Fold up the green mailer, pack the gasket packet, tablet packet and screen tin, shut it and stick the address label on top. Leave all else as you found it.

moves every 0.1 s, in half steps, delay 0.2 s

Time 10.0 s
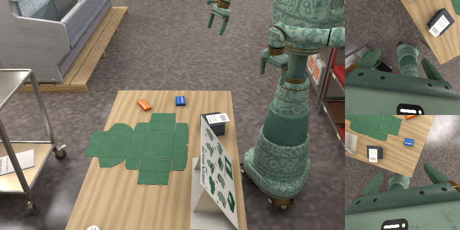C535 R554682701469594484455500589110e576633782 L609698592499600500445500583110e678637567

B487453520
L500500500501500498500 B487453520
B487453519
B487453519
B487454519
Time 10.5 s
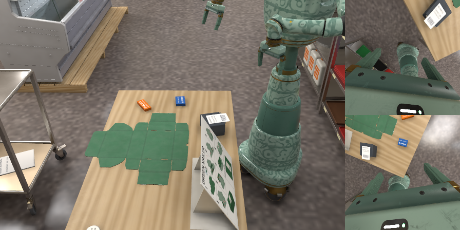C535 R548682718471594482448500586110e564633800 L611697613500600500439500579110e681637594

B488456519
B488457518
B488458517
B489461516
B490463515
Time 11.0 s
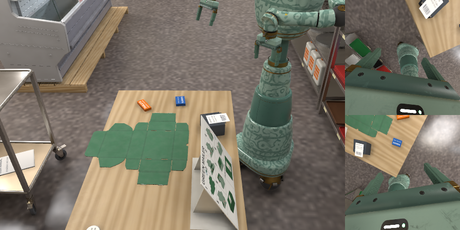C535 R541682734472594480442500582110e552633817 L612697634500600500433500574110e683637619

B490465515
B491468514
B492471512
B492474510
B493477509
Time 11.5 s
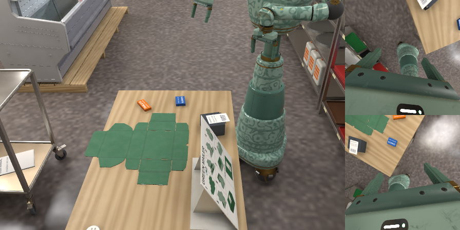C535 R535682747473594478438500578110e541633830 L611697651500600500429500570110e683637640

B494480508
B495484507
B497488505
B498491504
B499495502
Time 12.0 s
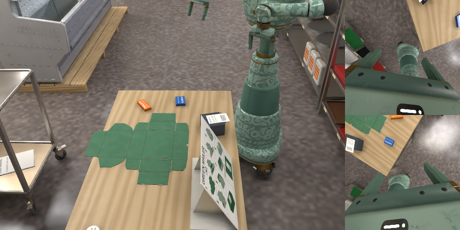C535 R531682754474594477435500576110e534633838 L610697661500600500427500568110e682637653

B500498501
B501496502
B503491505
B505486508
B507481511
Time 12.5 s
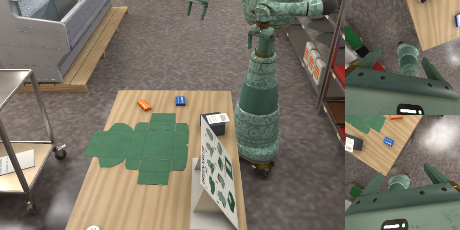C535 R530682755474594477434500575110e532633839 L610698663500600500426500567110e682637656

B509476514
B511471518
B513466521
B515461523
B517456525
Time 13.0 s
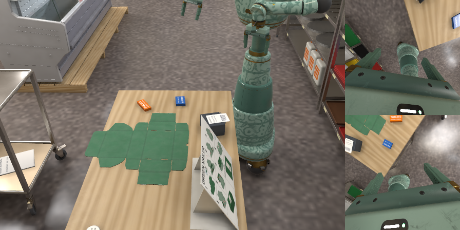C535 R520682756475594476431500572110e518633839 L605697668500600500423500564110e677637663

B518452527
B519449529
B521446532
B523443534
B523440535
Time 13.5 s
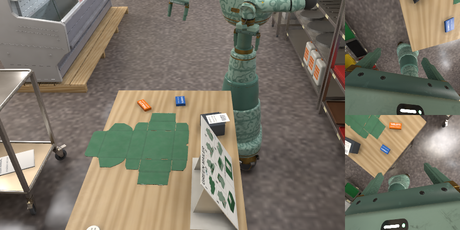C535 R499682755478594474424500565110e489633838 L592697676500600500417500556110e665637679

B524438536
B526435538
B526434539
B526433539
B527432540
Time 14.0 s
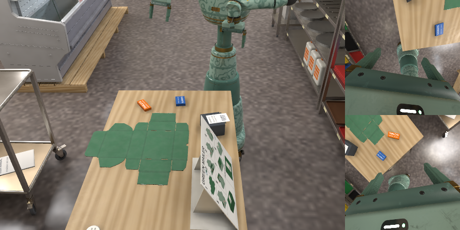C535 R472682751481594471416500554110e451633832 L575697685500600500410500544110e646637697

B528431540
B527431540
B527432540
B527433540
B526434539
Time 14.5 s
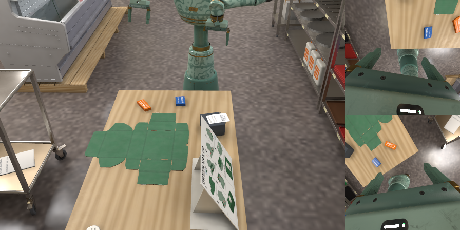C535 R442682741486594469409500541110e409633818 L554697692500600500405500530110e622637715

B525435537
B524438536
B524440535
B523442534
B521446532
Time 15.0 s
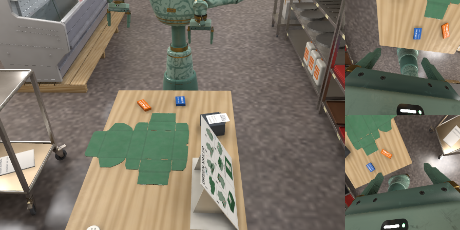C535 R415682728491594467404500527110e371633800 L532697696500600500401500516110e597637729

B519450529
B518453527
B516457525
B514461523
B513466520
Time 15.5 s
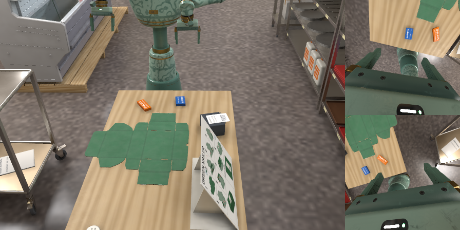C535 R394682715495594466401500516110e343633781 L515697696500600500400500504110e576637737

B511471517
B509476514
B507481511
R503498502 B505486508
B503491505
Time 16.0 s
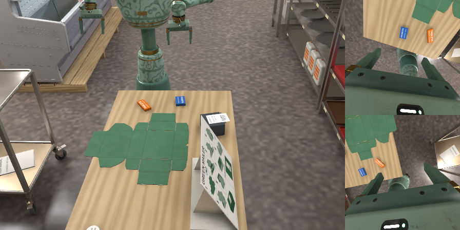C535 R383682706497594466400500508110e327633768 L505697696500600500400500497110e562637740

hold
hold
hold
R502500501 L502502501
R497508501e500506500 L497506501e501504498
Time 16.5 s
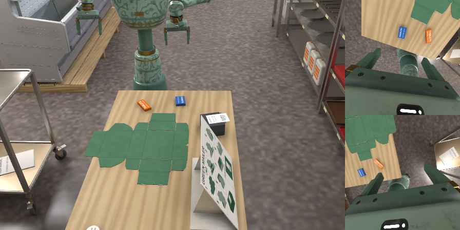C535 R380682704498594466400500507110e323633764 L502697696500600500400500495110e559637741

R497516501e500516500 L497514501e501510498
R500522500e500524500 L500522500e501520498
R502528501e500530500 L502530501e501526498
R502536501e500536500 L502538501e501532498
R500544500e500540500 L502542501e501536498
